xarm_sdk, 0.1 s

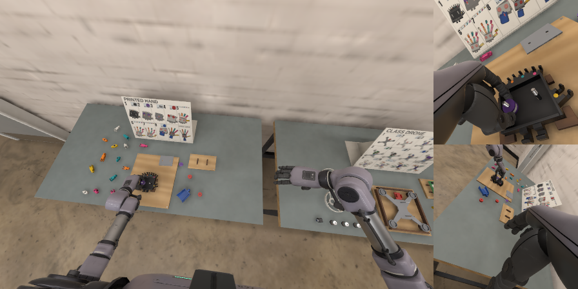R 340 -299 299, 0 0 -100, 18 98 1, 96, tips 15 -12 123, 26 105 124, 5 106 125, -16 106 122, -40 102 103. L 299 480 29, 5 0 -100, -98 -20 -5, 7, tips 14 -32 123, 22 -64 125, 5 -45 63, -12 -43 56, -28 -40 50. Base. Camera 218 7 944, 39 4 -92, 11 -99 0
right.set_servo_cartesian([339.9, -299.1, 298.8, 179.7, 0.1, 169.9])
right.set_gripper_position(850)
right.move_thumb(15.0, -12.1, 123.0)
right.move_index(25.9, 105.5, 124.4)
right.move_middle(5.0, 106.4, 125.3)
right.move_ring(-16.1, 106.2, 121.7)
right.move_little(-39.7, 102.1, 103.2)
left.set_servo_cartesian([298.5, 480.5, 28.7, -177.4, -0.3, -78.4])
left.set_gripper_position(60)
left.move_thumb(14.4, -32.4, 123.4)
left.move_index(21.9, -63.6, 125.4)
left.move_middle(5.0, -44.8, 63.1)
left.move_ring(-11.8, -42.7, 55.6)
left.move_little(-27.8, -40.5, 50.4)
base.move(0.0, 0.0, 0.0)

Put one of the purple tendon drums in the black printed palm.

right.set_servo_cartesian([339.8, -299.4, 299.0, 179.7, 0.1, 169.9])
right.move_thumb(15.0, -12.0, 123.1)
right.move_index(25.9, 105.4, 124.4)
right.move_middle(5.0, 106.3, 125.3)
right.move_ring(-16.1, 106.2, 121.8)
right.move_little(-39.7, 102.0, 103.2)
left.set_servo_cartesian([297.6, 480.0, 26.0, -177.4, -0.3, -78.3])
left.set_gripper_position(76)
left.move_thumb(14.4, -30.4, 123.4)
left.move_index(21.9, -63.9, 125.4)
left.move_middle(5.0, -44.3, 63.7)
left.move_ring(-11.6, -42.3, 56.0)
left.move_little(-27.5, -40.1, 50.6)
base.move(0.1, -0.1, 0.0)
